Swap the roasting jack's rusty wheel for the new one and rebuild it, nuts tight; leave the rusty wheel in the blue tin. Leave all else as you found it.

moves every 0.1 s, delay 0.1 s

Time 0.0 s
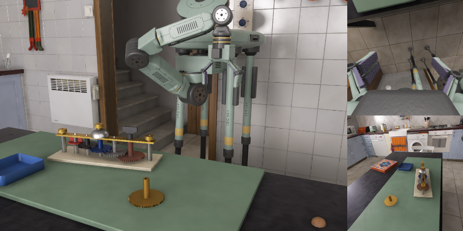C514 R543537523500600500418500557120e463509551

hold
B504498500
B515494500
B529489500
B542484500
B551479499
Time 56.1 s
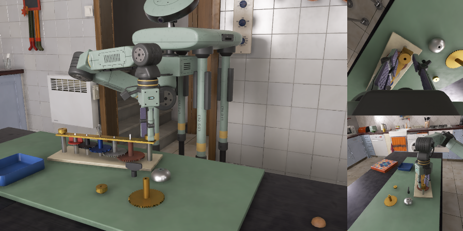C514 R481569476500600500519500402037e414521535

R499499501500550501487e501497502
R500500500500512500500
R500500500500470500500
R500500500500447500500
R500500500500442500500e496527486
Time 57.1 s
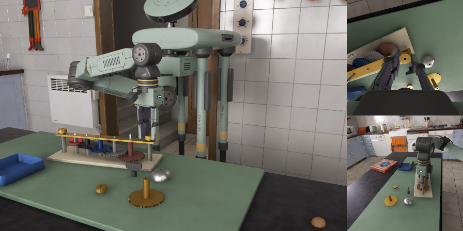C514 R481569476500600500587500450028e412529531

R500500500500443500500e500502499
R500500500500443500500e501496501
R500500500500443500500
R500500500500442500500e501498500
R500500500500442500500e501498500
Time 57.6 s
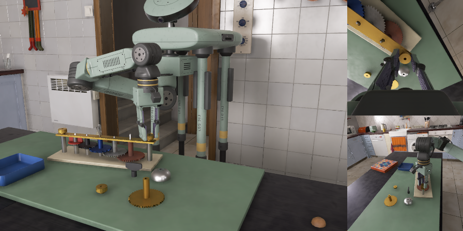C514 R481569476500600500587500550028e412530531

R500500500500443500500e500496502
R500500500500442500500e500502499
R500500501500442500500e500500500
R500500500500442500500e500497502
R500500500500443500500e500498501
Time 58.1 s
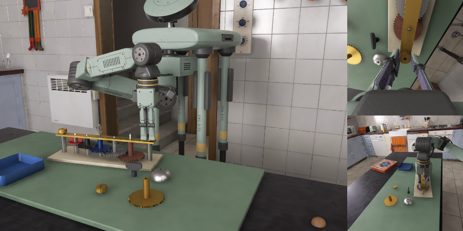C514 R481569476500600500500500600028e413529531

R500500500500443500500e500500500
R500500500500443500500e499503499
R500500500500443500500e500498501
R500500500500443500500e499502500
R500500500500443500500e499500501
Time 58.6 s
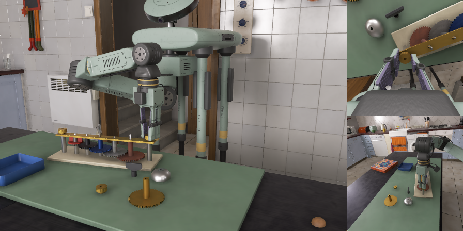C514 R481569476500600500414500551028e413529531

R500500500500443500500e499504499
R500500500500443500500e500499501
R500500500500442500500e499506498
R500500500500446500500
R500500500500466500500
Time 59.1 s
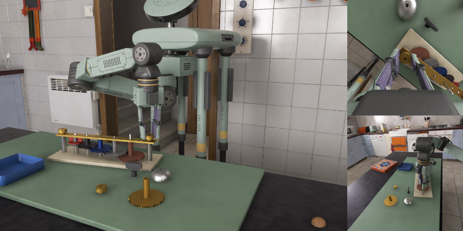C514 R481569476500600500412500452028e413530531

R500500500500486500500
hold
hold
R500500500500523500510
R500500500500546500508e501478511
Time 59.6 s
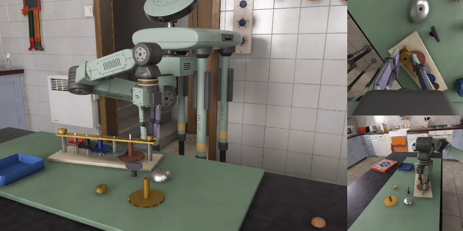C514 R481569476500600500423500436028e412534529

R500500500500556500500
R500500501500555500500
R499500500500556499500
R500500500500557499500e502489506
R500499500500557500500e501495503
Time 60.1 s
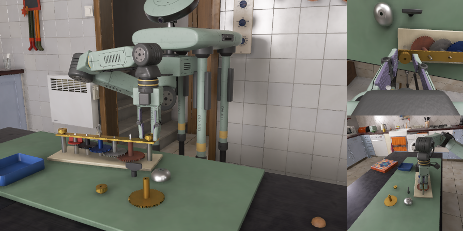C514 R481569476500600500405500530036e413522534

R500500500500557500500e500501500
R500500500500557500500e500497502
R500500500500555500500e500498501
R500500500500555500500e500501499
R500500500500557500500e500500500
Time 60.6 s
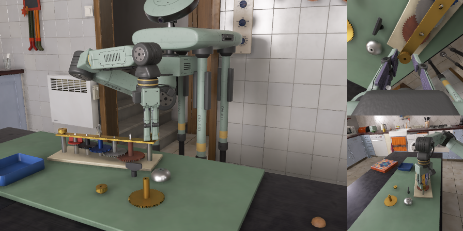C514 R481569476500600500477500597036e414520535

R500500500500556500500e499502499
R500500500500557500500e500500500
R501501500500556500500e500501500
R500500500500549500488e500502499
R500500500500511500500
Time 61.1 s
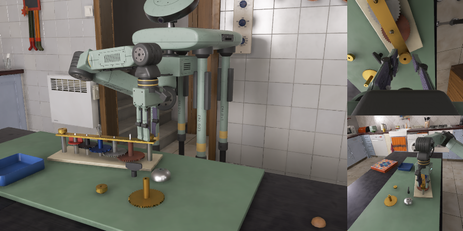C514 R481569476500600500571500571036e414521535

R500500500500470500500e496520490
R500500500500448500500
R500500500500443500500e498515493
R500500500500444500500e499507497
R500500500500444500495e500500500
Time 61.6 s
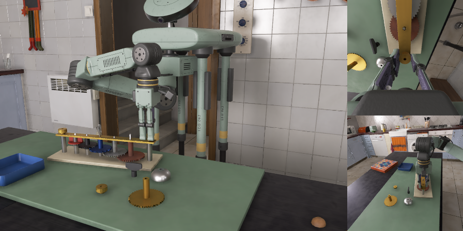C514 R481569476500600500516500599028e413529531

R500500500500444500500e500502499
R500500500500444500500e500501500
R500500500500444500500e500502499
R500499500500444500500e500496502
R500499500500444500500e500501499
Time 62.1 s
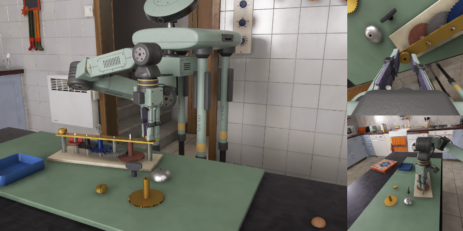C514 R481569476500600500424500565028e412530531

R500498500500443500500e500498501
R500498500500444500500e500502499
R500497501500443500500e501498500
R500497500500443500500e501503497
R500496501500447500500
